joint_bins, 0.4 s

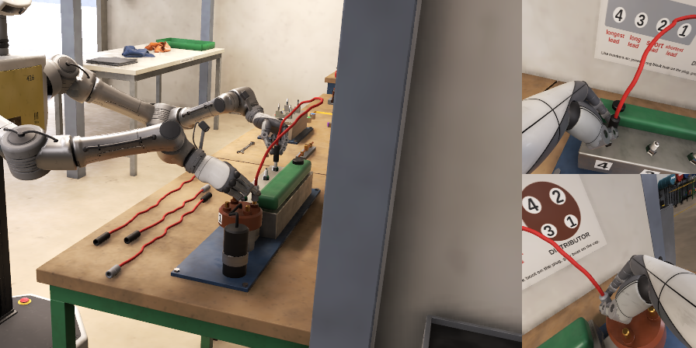R joints 70 34 -47 61 -149 46 -71, 920 -91 160, 57 60 -56, 74 -68 2, 3, tips 16 37 134, 17 65 135, 7 49 67, -11 47 59. L joints 45 44 -18 84 50 -58 64, 839 324 149, 31 -65 -70, -91 -42 -2, 2, tips 17 -38 134, 17 -64 135, 7 -48 68, -11 -47 60. Torso joints 645. Base. Camera 1415 -1452 673, -31 90 -31, 94 35 6

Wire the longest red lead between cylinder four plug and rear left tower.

128 128 128 128 128 128 128 0 129 140 121 131 116 121 128 128 128 128 128 129 128 128 128 128 128 128 128 0 128 128 128 128 128 128 128 128 128 128 128 128 128 128 128 128
